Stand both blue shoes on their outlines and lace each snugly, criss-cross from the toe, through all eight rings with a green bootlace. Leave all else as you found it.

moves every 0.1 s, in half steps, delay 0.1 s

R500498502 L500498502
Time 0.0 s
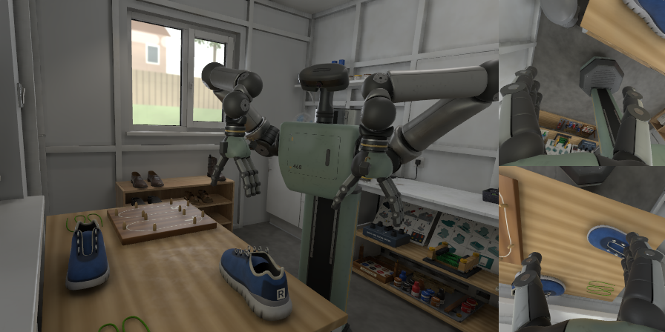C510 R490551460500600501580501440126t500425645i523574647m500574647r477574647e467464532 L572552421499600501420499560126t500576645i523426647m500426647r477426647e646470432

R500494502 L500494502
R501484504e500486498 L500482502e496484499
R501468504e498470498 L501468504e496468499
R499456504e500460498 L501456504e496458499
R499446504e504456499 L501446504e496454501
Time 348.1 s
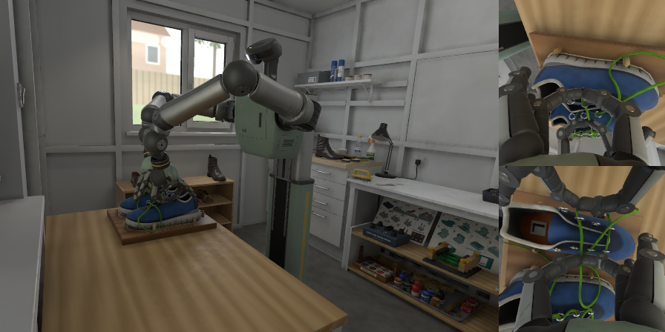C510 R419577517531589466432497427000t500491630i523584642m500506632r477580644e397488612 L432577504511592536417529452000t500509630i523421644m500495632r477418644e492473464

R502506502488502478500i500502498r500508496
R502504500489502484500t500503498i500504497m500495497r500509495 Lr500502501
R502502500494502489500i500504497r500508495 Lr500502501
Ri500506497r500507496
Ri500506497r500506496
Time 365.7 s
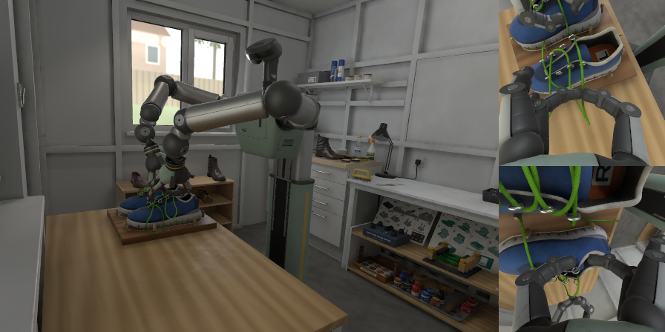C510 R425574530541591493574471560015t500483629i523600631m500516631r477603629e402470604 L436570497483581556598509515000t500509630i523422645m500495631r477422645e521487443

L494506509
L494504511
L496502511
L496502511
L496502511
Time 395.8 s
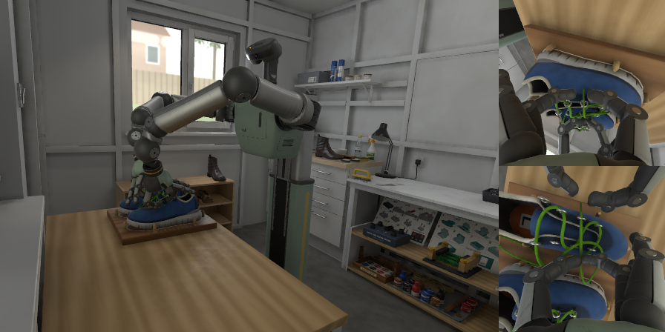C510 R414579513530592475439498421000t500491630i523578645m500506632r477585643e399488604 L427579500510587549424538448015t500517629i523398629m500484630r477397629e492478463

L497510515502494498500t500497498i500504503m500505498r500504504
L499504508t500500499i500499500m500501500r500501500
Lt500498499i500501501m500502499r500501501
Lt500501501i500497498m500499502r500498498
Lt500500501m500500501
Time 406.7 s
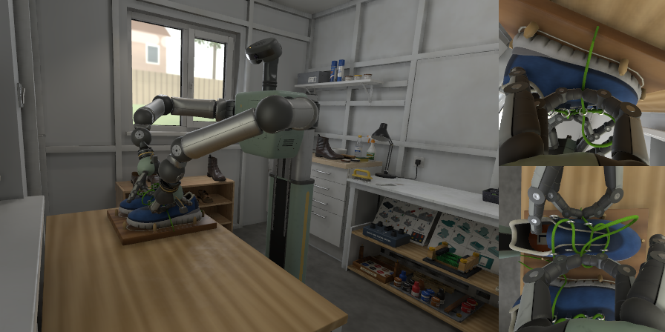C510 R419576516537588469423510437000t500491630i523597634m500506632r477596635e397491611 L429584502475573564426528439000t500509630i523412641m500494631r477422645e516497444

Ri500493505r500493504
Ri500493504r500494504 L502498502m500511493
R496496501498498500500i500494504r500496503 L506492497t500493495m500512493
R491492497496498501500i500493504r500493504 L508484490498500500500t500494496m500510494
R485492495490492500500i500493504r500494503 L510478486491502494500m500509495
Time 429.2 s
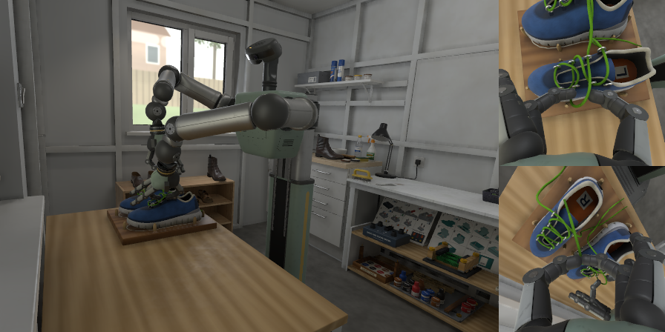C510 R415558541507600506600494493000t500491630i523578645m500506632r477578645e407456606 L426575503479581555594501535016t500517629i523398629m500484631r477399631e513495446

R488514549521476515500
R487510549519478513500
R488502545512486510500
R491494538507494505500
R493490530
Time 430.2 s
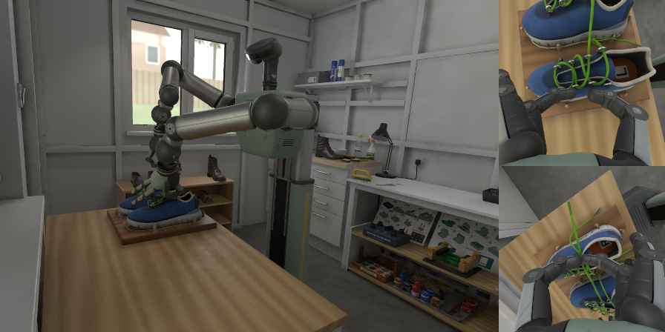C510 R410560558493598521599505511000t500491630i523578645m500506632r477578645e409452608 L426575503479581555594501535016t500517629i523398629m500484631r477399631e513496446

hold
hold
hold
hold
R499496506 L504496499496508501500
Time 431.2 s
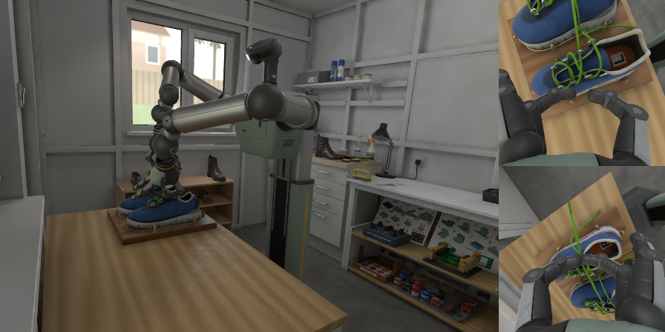C510 R409559559493598521599505510000t500491630i523578645m500506632r477578645e409452609 L428572501487587547599512505016t500517629i523398629m500484631r477399631e507484450

R504488479490538502500 L517470481463578519500e468426536
R506484468486556501500 L519470482463582521500e478428534
R509480458482574499500 L520474486468582524500e492438526
R510478454480584502500 L519478493474582525500e505450515
R510480454482590501500 L520484496485584527500e517464503
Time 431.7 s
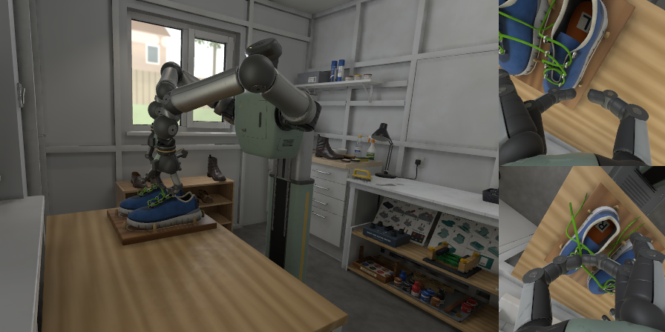C510 R410555551501599511592503461000t500491630i523578645m500506632r477578645e407455612 L432565495494597523571520433016t500517629i523398629m500484631r477399631e505466456

R510484455484594501500 L522488500491586528500
R509490462488594500500 L523492506499586529500
R508492468492594499500 L520496511505584526500
R507496472496594499500e496516487 L519498515511586525500e526500485
R508500476498594498500e505496481 L519502517512586524500e519502491
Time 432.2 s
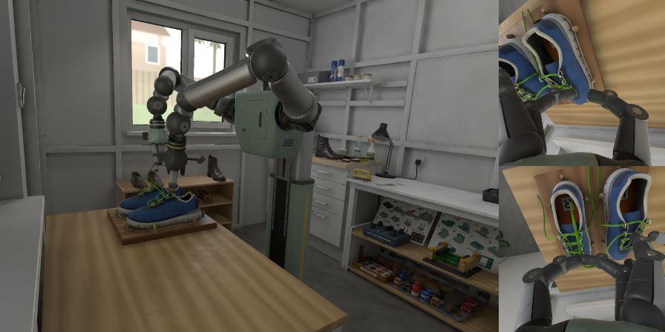C510 R412552540503600497529497405000t500491630i523578645m500506632r477578645e405460612 L437563497487595527496527404016t500517629i523398629m500484631r477399631e513463453

R508504478500592498500e506494477 L519504517514582524500e510514488
R509506482500590498500e500508478 L517506517514578522500e502526487
R511512480499584496500e496520476 L515510514513570518500
R511518480499580496500 L510516512511562514500
R516524475500568498500 L506526511508550511500e469522508
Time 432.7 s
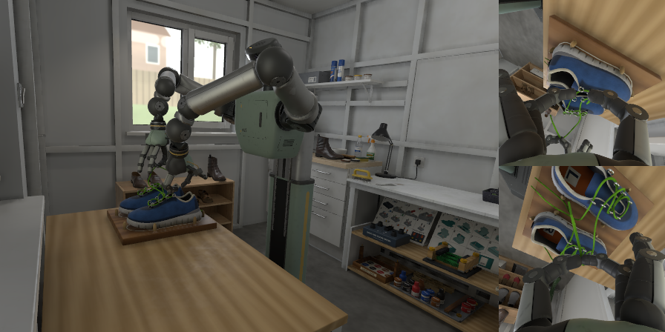C510 R414555533502600496450497413000t500491630i523578645m500506632r477578645e405462607 L442565501495589546430529435016t500517629i523398629m500484631r477399631e513466451

R519530472500554500500 L503536508505538507500e467532506
R518526476500536500500 L503534504502524502500e469528508
R515520481500524500500 L502530502500514500500
R509510492 L502514502498506500500
L502504502
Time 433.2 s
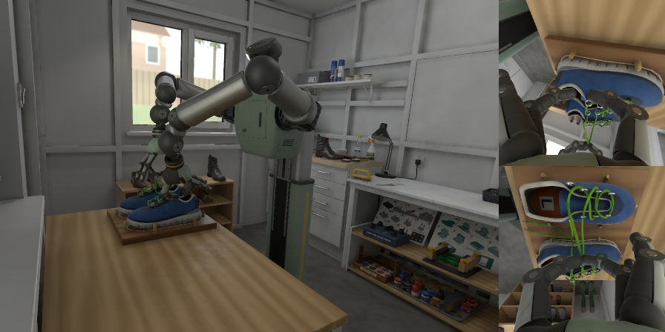C510 R418561527501600496421498439000t500491630i523578645m500506632r477578645e404467600 L442574502504587549414528457016t500517629i523398629m500484631r477399631e507472453

hold
R501498504500500500500
R500500502
hold
hold
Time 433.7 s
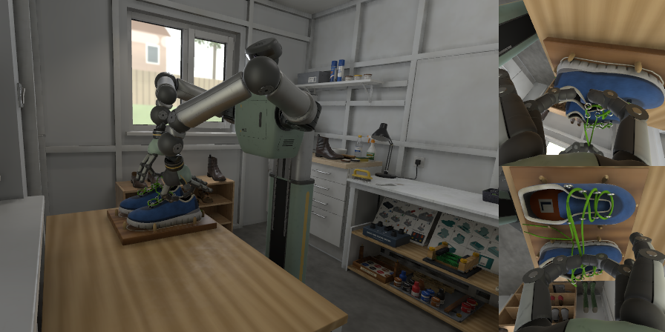C510 R418562527501600496421498439000t500491630i523578645m500506632r477578645e404467600 L442574502504588548414528457016t500517629i523398629m500484631r477399631e507472453

R502498502
R506500501498502498500
R512506500495506497500
R516514499495508495500
R516520497495506495500e487540504
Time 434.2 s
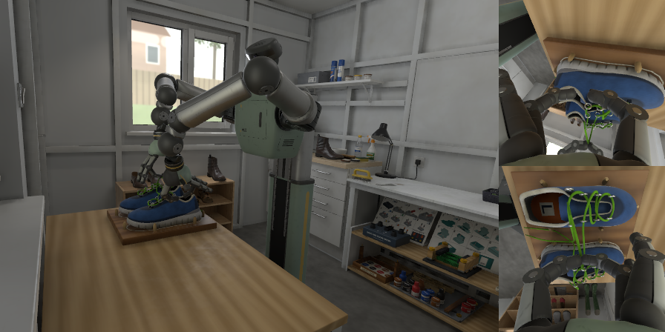C510 R420563527503600493419498442000t500491630i523578645m500506632r477578645e403469601 L442574502504588548414528457016t500517629i523398629m500484631r477399631e507472453

R512516498497504496500e488542500
Re494524499
hold
hold
hold
hold
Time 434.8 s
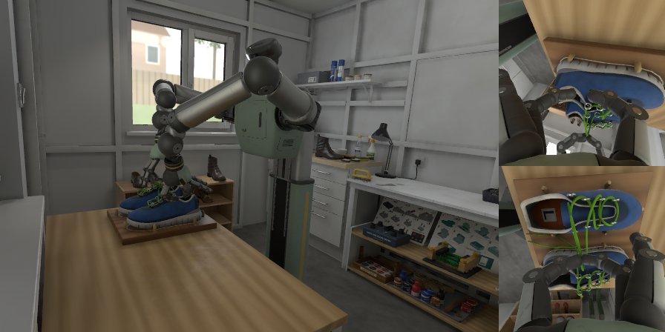C510 R422566526505600492418499443000t500491630i523578645m500506632r477578645e402474601 L442574502504588548414528457016t500517629i523398629m500484631r477399631e507472453

R500504498
R499508496
R501510494
R501510494
R503508493
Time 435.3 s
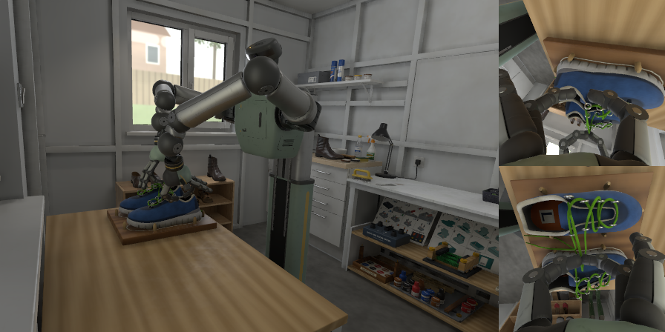C510 R421568524505600492418499443000t500491630i523578645m500506632r477578645e402476599 L442574502504588548414528457016t500517629i523398629m500484631r477399631e507472453

R507506493
R509504492
R511504492
R509504494
R508502497e499512494
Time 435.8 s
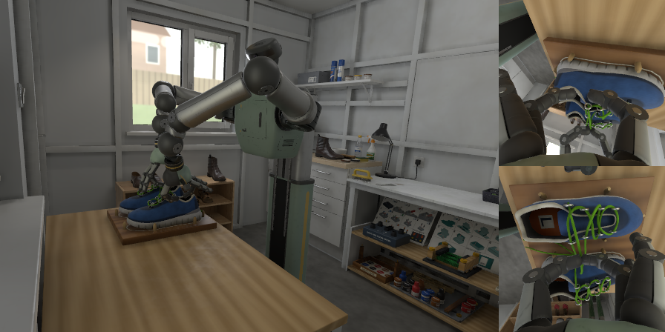C510 R423570522505600492418499443000t500491630i523578645m500506632r477578645e402477597 L442574502504588548414528457016t500517629i523398629m500484631r477399631e507472453

R504500497e499512494
R502498500
hold
hold
hold
R504500499494498501500
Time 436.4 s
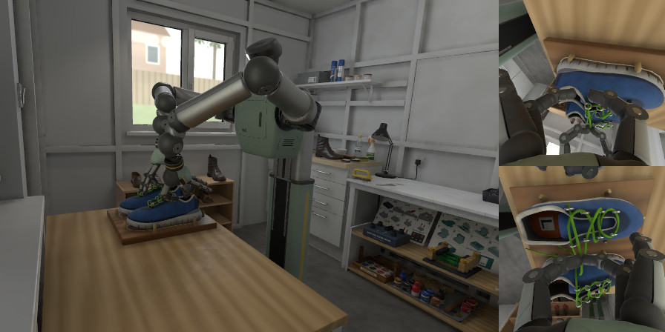C510 R424570522505600492418499443000t500491630i523578645m500506632r477578645e402478596 L442574502504588548414528457016t500517629i523398629m500484631r477399631e507472453

R507502495489494504500
R513504492483490505500
R514504489479486506500
R512502490482488503500
R509500492486492502500
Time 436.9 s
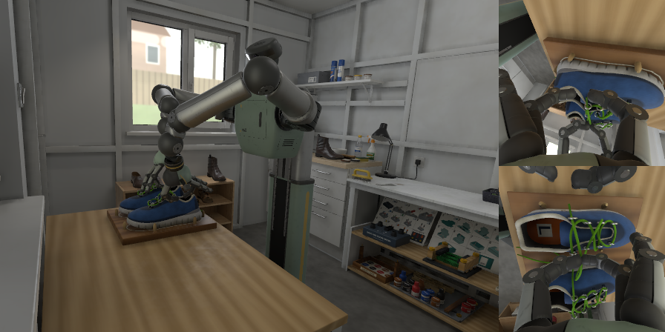C510 R426571519502598478423488437000t500491630i523578645m500506632r477578645e400481602 L442574502504588548414528457016t500517629i523398629m500484631r477399631e507472453

hold
hold
hold
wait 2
L496498509496494499500
L491500516491488496500
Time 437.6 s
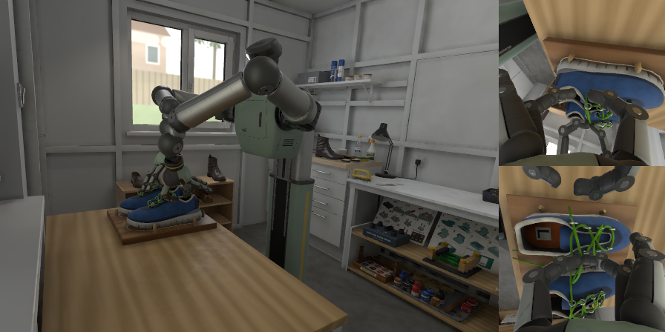C510 R426571518502597475424485436000t500491630i523578645m500506632r477578645e400481603 L442574502504588548414528456016t500517629i523398629m500484631r477399631e506472453

L484500523486482492500
L478500526482478491500t500498500m500502500r500498498
L484506523484482493500t500498499m500503498r500499499
L493508516491490496500t500499500m500502500
L499506506r500497497
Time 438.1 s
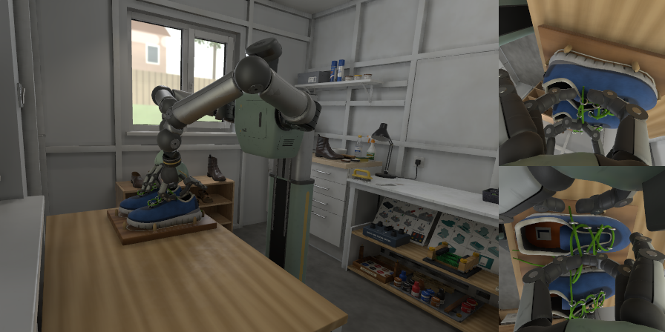C510 R426571518502597475424485436000t500491630i523578645m500506632r477578645e400481603 L437576508504593537425527440012t500516629i523398629m500486630r477400631e500471458

L501500504500498500500r500497497
L502498502
Lt500499500m500502500r500498498
Lt500495500m500505500
Lm500505500
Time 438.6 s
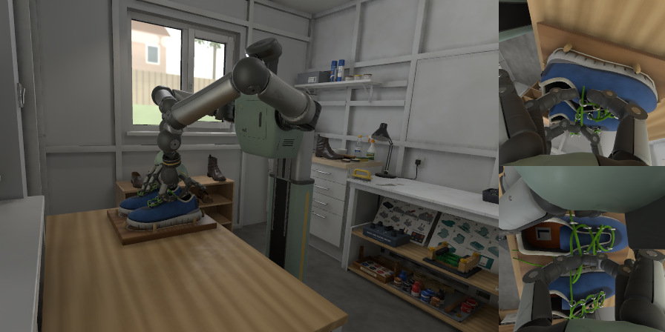C510 R426571518502597475424485436000t500491630i523578645m500506632r477578645e400481603 L437576508503593537425527439012t500516629i523398629m500487631r477400631e499472458

Lt500495500m500505500
Lt500496500m500505500
Lt500496500m500505500
Lt500496500m500505500
Lt500496500m500506500
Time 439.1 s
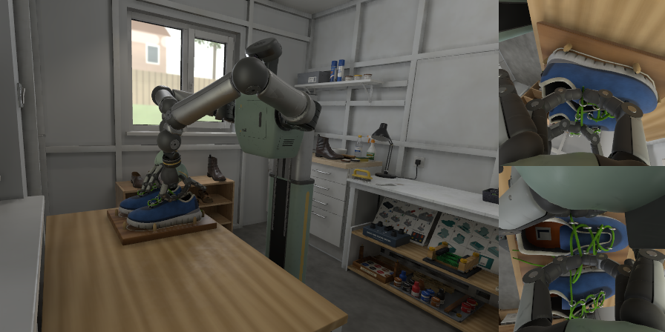C510 R426571518502597475424485436000t500491630i523578645m500506632r477578645e400481603 L437576508503593537425527439000t500510630i523398629m500494632r477400632e499472458

Lt500495499m500506499
Lt500499499m500503498
Lt500495496i500501501m500509494r500499499
Lt500491494i500504504m500514490r500502501
Lt500489493i500506505m500517488r500505504
Li500507506r500506505
Li500506505r500505503
Li500506505r500503502
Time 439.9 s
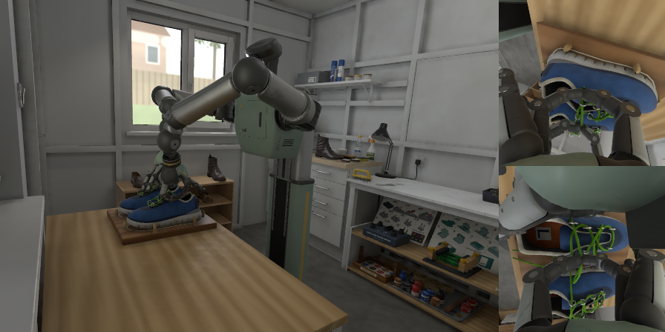C510 R426571518502597475424485436000t500491630i523578645m500506632r477578645e400481603 L437576508503593537425527439000t500509630i523403634m500495632r477407638e499472458

Rm500484489 Li500507505r500503502
R502498500500498498500t500506495i500505497m500489491r500505498 Lr500506503
R500498498499496496500t500498498i500514492m500500496r500514492 Lr500505503
R498498498501496492500t500492499i500518489m500508498r500519489 Li500503502
R496498499500494490500t500491500i500518488m500510499r500515491 Li500503502r500505502
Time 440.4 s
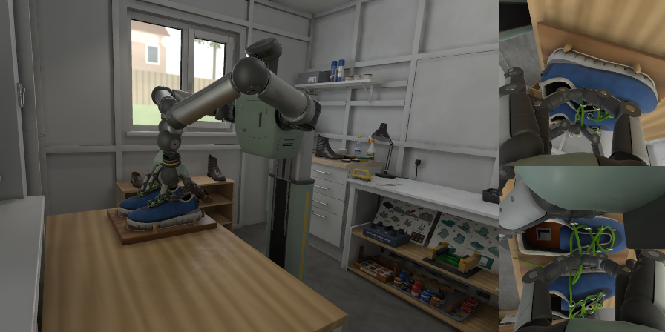C510 R426571518505597475425487435000t500490629i523585641m500507631r477585641e399482604 L437576508503593537425527439000t500509630i523410640m500495632r477414641e499472458

R495498497500494490500t500491501i500514490m500511501r500512491 L509498494498500502500r500504502
R495500497500494488500t500496501i500508494m500505501r500508494 L520494484495502507500r500504502
R496502499500494490500t500499500r500504496 L535488469490502510500r500504502
R498502498501494492500i500501499 L549484459484500511500
R500502500501496494500r500502498 L553482456477498506500e539462491
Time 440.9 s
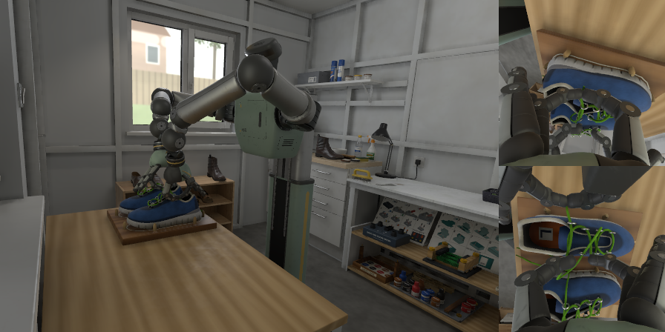C510 R425571517516596476428495431016t500482629i523602630m500516631r477601631e399484605 L442574503499595532424520439000t500508630i523413641m500495632r477420644e508468454

R502502500 L549484459471496497500r500502501
Rr500501499 L540486464470494489500
L533488470469492485500e478478524
L532488472469492485500e474490523
L532488472469492485500e470490526
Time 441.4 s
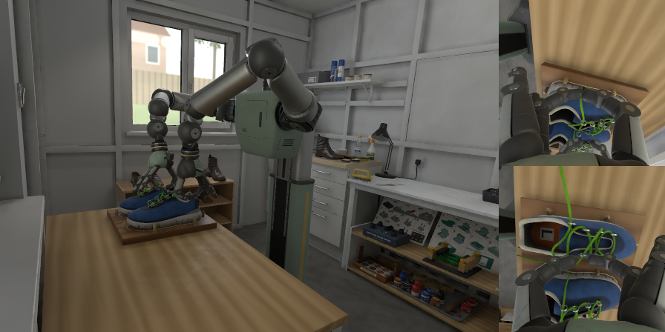C510 R425572517518595477429496430015t500483629i523603629m500516631r477602629e399485605 L454571492503600506427507431000t500508630i523413641m500495632r477422645e508460457

L535488469471492485500
L537488469475494486500
L534492474484496493500
L526494477493498497500
L523494480498500498500
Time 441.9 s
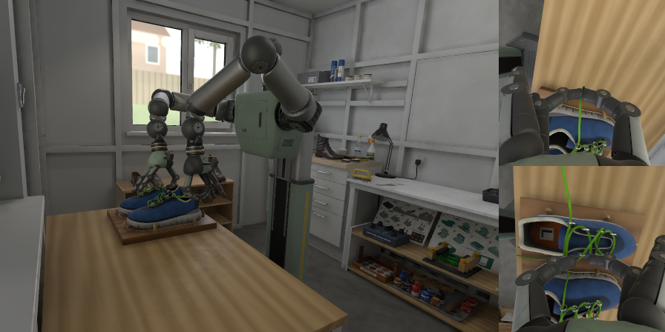C510 R425572517518595477429496430015t500483629i523603629m500516631r477602629e399485605 L462569484514598486432499427000t500508629i523413641m500495632r477422645e506456461

L520496484
L513498494
L506498499
hold
hold
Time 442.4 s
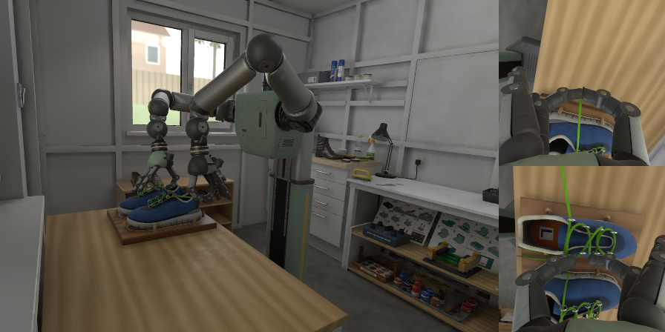C510 R425572517518595477429496430015t500483629i523603629m500516631r477602629e399485605 L466568481514598486432499427000t500508629i523413641m500495632r477422645e508456459

R502490502 L497500505
R501482506500502498500 L493500507
R499482518497506494500
R498490535492510491500 L501498504
R496494545490512488500e492514570
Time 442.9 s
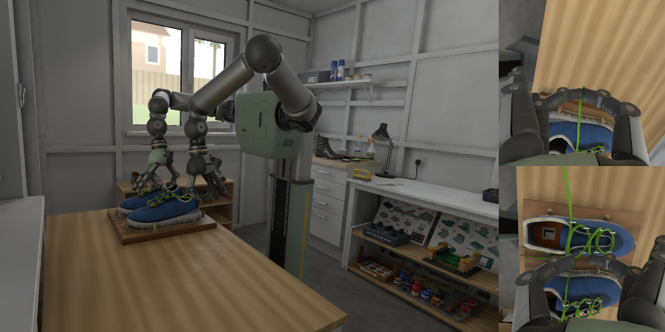C510 R425569519520595475427497432015t500483629i523603629m500516631r477602629e398485612 L464568482514598486432499427000t500508629i523413641m500495632r477422645e507456460

R494496548491512485500
R497496537494510487500
R500498524494506491500
R502498512
hold
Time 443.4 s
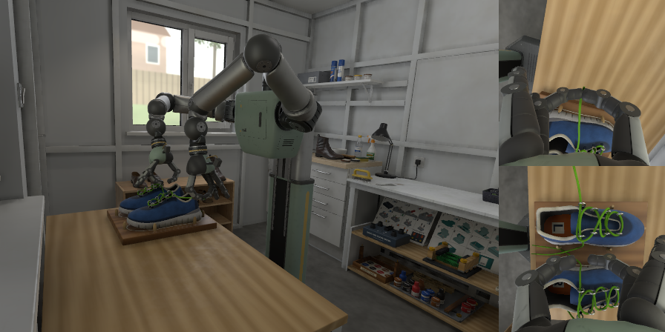C510 R424568528527590466421501439015t500483629i523603629m500516631r477602629e397488626 L464568482514598486432499427000t500508629i523413641m500495632r477422645e507456460

hold
hold
hold
R497510492502504502500 L499500504
R493522483505506503500 L495500507
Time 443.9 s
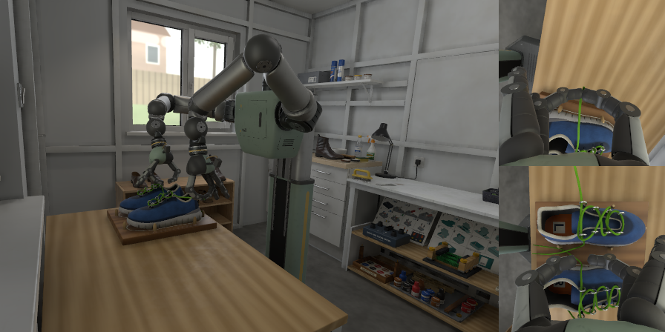C510 R423569528527590466420501439015t500483629i523603629m500516631r477602629e397488625 L464568482514598486432499427000t500508629i523413641m500495632r477422645e506456460

R490534477509508506500
R489540474509510506500 L500500502
R496540476505508505500
R503538483503504504500
R506522489e500506478
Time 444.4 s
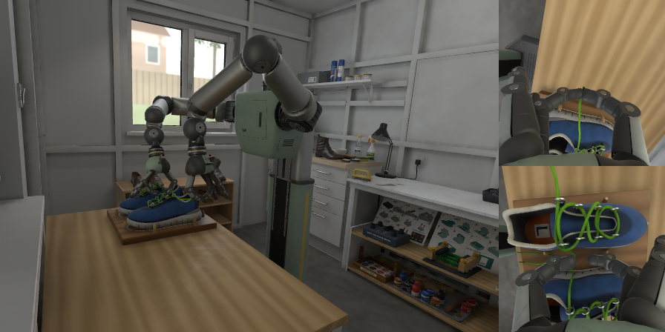C510 R421580521521593471417501445015t500483629i523603629m500516631r477602629e397492615 L463569483514598486432499427000t500508629i523413641m500495632r477422645e506457460

R508504490
R508488490
R507484493
R505480495
R506480497
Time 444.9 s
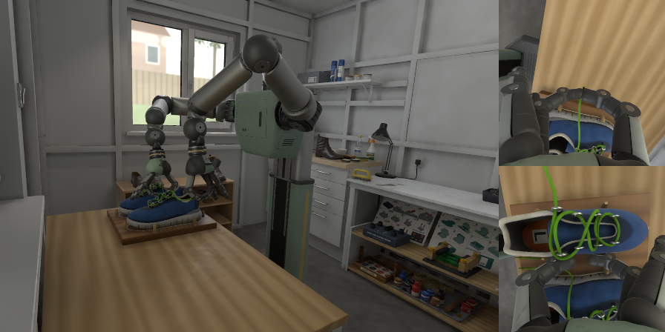C510 R422577519520593470417501445015t500483629i523603629m500516631r477602629e397491612 L463569483514598486432499427000t500508629i523413641m500495632r477422645e505456460

R504480499
R504482499
hold
R502496500
hold
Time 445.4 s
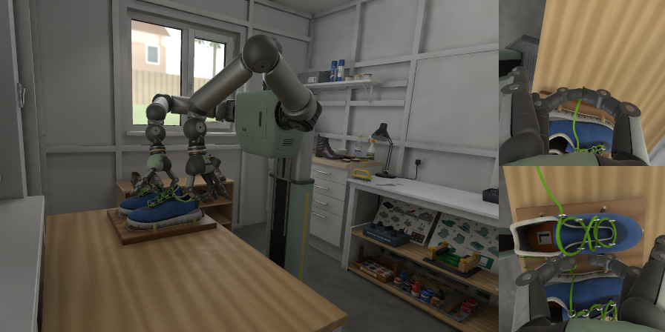C510 R423575519520593470417501445015t500483629i523603629m500516631r477602629e397489612 L463569483514598486432499427000t500508629i523413641m500495632r477422645e505456460

hold
hold
hold
hold
hold
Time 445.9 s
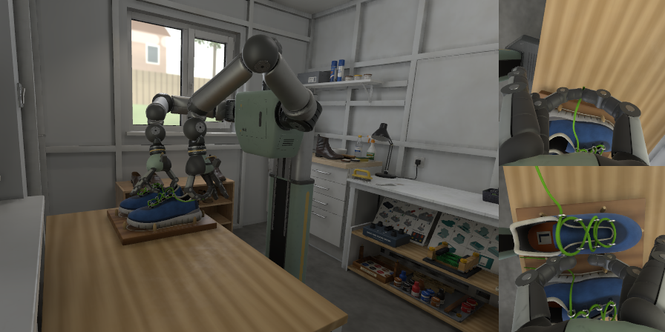C510 R423575519520593470417501445015t500483629i523603629m500516631r477602629e397489612 L463569483514598486432499427000t500508629i523413641m500495632r477422645e505456460

hold
hold
L508496497
L514496489
L520494484
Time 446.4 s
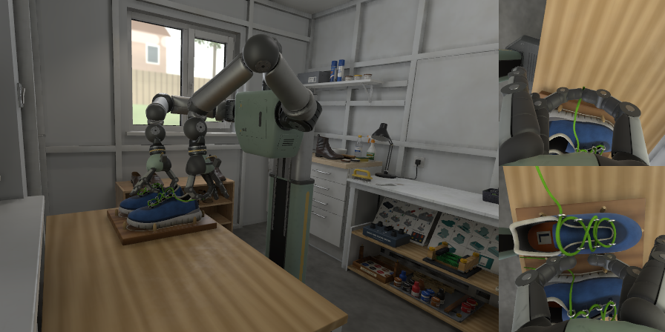C510 R423575519520593470417501445015t500483629i523603629m500516631r477602629e397489612 L465568482514598486432499427000t500508629i523413641m500495632r477422645e507456460

L521494484
L520494484
L516496487
hold
L504498499
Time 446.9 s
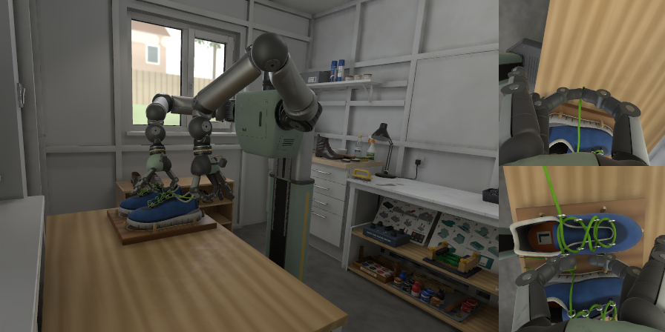C510 R423575519520593471417501445015t500483629i523603629m500516631r477602629e397489612 L469567478514598486432499427000t500508629i523413641m500495632r477422645e512456457

hold
hold
hold
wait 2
L497502494
R502496502 L491506485e495502505
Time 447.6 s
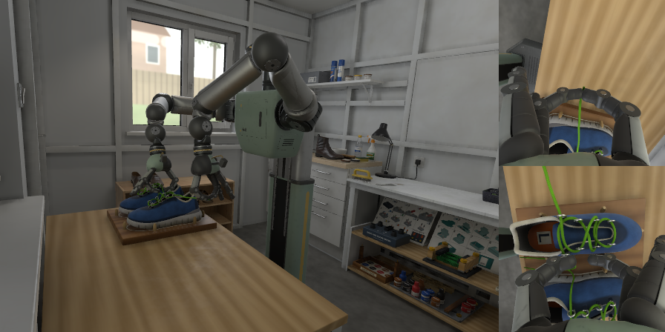C510 R423575519520593471417501445015t500483629i523603629m500516631r477602629e397489612 L468568477514598486432499427000t500508629i523413641m500495632r477422645e512456457

R501488506 L488510478
R502480514498496498500 L488510476
R503476528493492495500 L490508479
R504476542491490494500e498494557 L493508483
R502480542491490496500 L496504491
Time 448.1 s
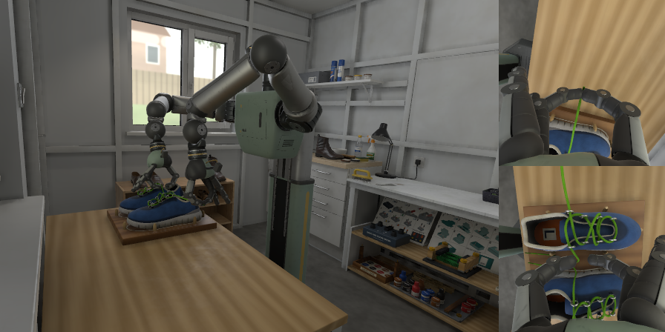C510 R423570524524592468419501441015t500483629i523603629m500516631r477602629e397488620 L465570471514598486432500427000t500508629i523413641m500495632r477422645e511457457

R502484534493492495500
R503492518
hold
hold
hold
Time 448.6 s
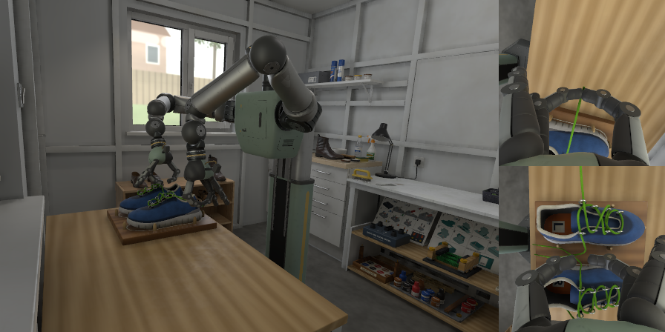C510 R423568528527590466421501438015t500483629i523603629m500516631r477602629e397488626 L465571471514598486432499427000t500508629i523413641m500495632r477422645e511458457

L502498502
hold
R502498502500498500500
hold
R506504497498498502500
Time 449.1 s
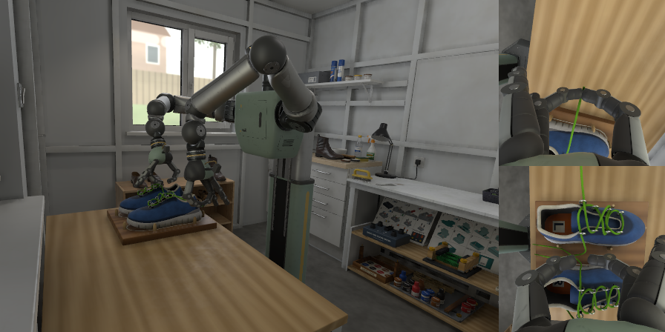C510 R423568528528590466422501438015t500483629i523603629m500516631r477602629e397488626 L465571471514598486432499427000t500508629i523413641m500495632r477422645e511458457

R509510492496498503500
R512516488494494503500
R513520483493492505500
R511518484493494505500
R510512488494496503500
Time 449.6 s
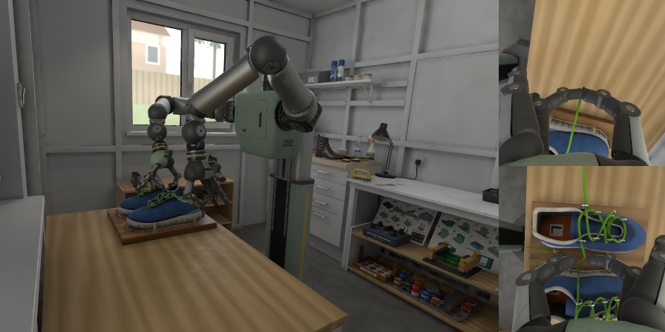C510 R426573524526589463425494434015t500483629i523603629m500516631r477602629e397491624 L465571471514598486432499427000t500508629i523413641m500495632r477422645e511458457

hold
hold
hold
R504508497502500500500m500499500
R507518493506498499500t500502499i500498502m500496498r500498502
R508522490508496501500t500501500i500499500m500499500r500501500
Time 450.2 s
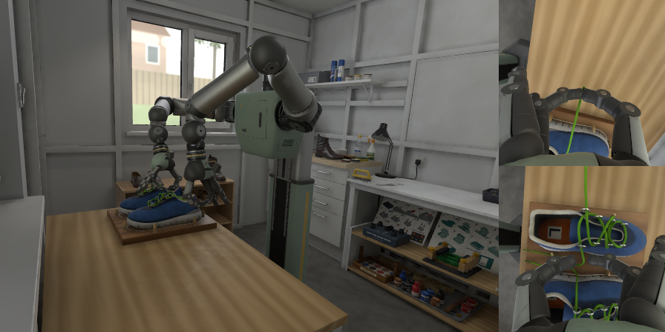C510 R426575524527589463426495433015t500483629i523603629m500516631r477602629e397492621 L465571471514598486432499427000t500508629i523413641m500495632r477422645e511458457

R506518491506498501500t500503499i500498502m500496498r500498502
R505510495t500501500i500501499m500500501r500501499
Ri500501499m500498500r500499500
R502498502500500500500i500501499m500501501r500501499
Rt500501501m500499501
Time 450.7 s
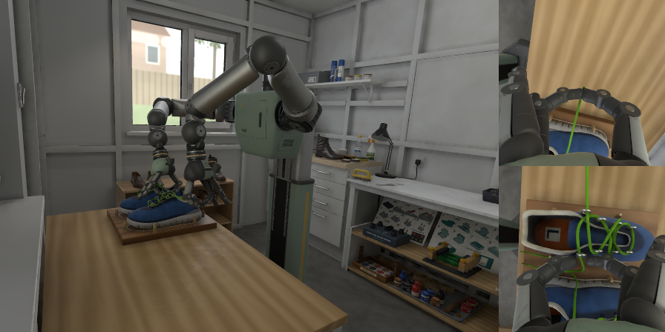C510 R427578522527590467427497432010t500485629i523601631m500513630r477601630e397493617 L465571471514598486432499427000t500508629i523413641m500495632r477422645e511458457

Rt500504501m500496501
Rt500505500
Rt500505500m500495500
Rt500505500m500495500
Rt500504500m500495500
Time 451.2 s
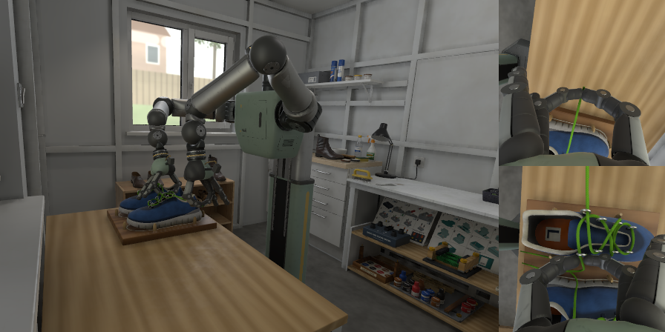C510 R427578522527590467427498432002t500489629i523601631m500509631r477603629e397493617 L465571471514598486432499427000t500508629i523413641m500495632r477422645e511458457

Rt500504499m500494499
Rt500505499m500493499
Rt500502498i500501499m500495497
Rt500505497i500499501m500492495r500495504
Rt500506496i500495504m500491494r500494505
Ri500492506r500494505
Ri500492506r500494505
Ri500493505m500491495r500494505
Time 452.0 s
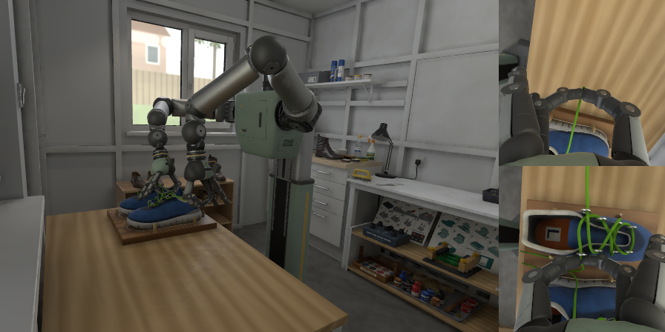C510 R427578522527590467427498432000t500491630i523595635m500506631r477597633e397493617 L465571471514598486432499427000t500508629i523413641m500495632r477422645e511458457

Ri500493504r500493505
R500498502t500507496i500493504m500489494r500493504 Lt500489492i500499499m500519486
R499496504t500509494i500494503m500485490r500493504 L506498497t500485489m500524480r500499499
R495494507t500510493i500493504m500484489r500493504 L507498495i500500499m500525479
R496492509i500493504r500493504 Li500502501
